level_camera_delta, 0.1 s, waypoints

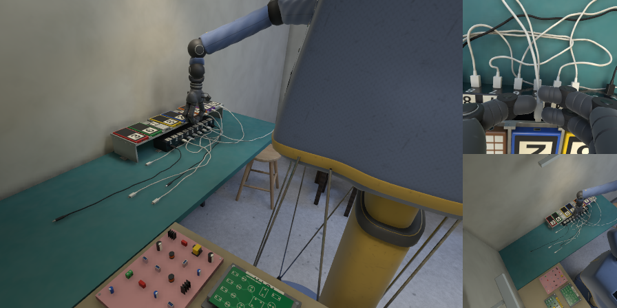R -164 526 1253, -4 100 -6, -51 -7 -86, 3, tips 0 -16 158, 15 7 159, -15 13 159. Base. Camera 629, 3 49 87, 100 -5 0

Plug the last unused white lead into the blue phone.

R495502504497499502497t500511494i500491495m500491496 B500500500
